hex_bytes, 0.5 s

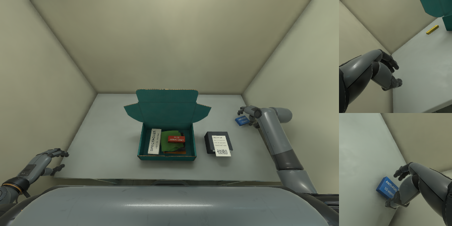R 497 622 403, 23 97 8, -33 1 94, 74, tips 17 2 123, 28 92 125, 6 92 125, -13 40 67. L -497 557 126, 0 93 35, 0 35 -93, 29, tips 17 -24 123, 26 -70 124, 6 -70 124, -15 -70 121. Base. Head 0 54. Camera 678, 0 81 58, 100 0 0

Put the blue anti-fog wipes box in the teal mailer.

7FC83399080A83E7FD3A2800800800800800800800800800800800800800800800800800800B0A800800800800800800800800800800800800800800800800800
